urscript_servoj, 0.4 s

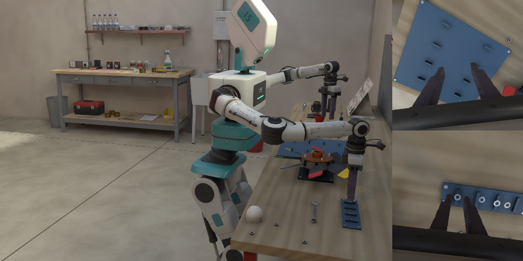R joints 76 34 -74 66 -104 93 24, 578 -265 40, 0 0 -100, 11 -99 0, 26. L joints 99 75 -84 105 -84 104 74, 408 400 184, 0 0 -100, 68 -74 0, 58. Torso joints 353. Base. Camera 615 -1723 651, -40 88 -26, 91 42 -1
servoj([1.3183, 0.5971, -1.2842, 1.1577, -1.8133, 1.6177, 0.4181]) # right
rq_move(203) # right
servoj([1.7271, 1.3031, -1.4604, 1.8346, -1.4605, 1.8107, 1.2886]) # left
rq_move(139) # left
set_torso([0.353])
set_base([0.000, 0.000, 0.0000])

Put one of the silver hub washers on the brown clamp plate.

servoj([1.2890, 0.5865, -1.2941, 1.1352, -1.8267, 1.5794, 0.4082]) # right
rq_move(255) # right
servoj([1.7272, 1.3028, -1.4607, 1.8354, -1.4608, 1.8104, 1.2896]) # left
set_base([0.000, 0.000, 0.0002])
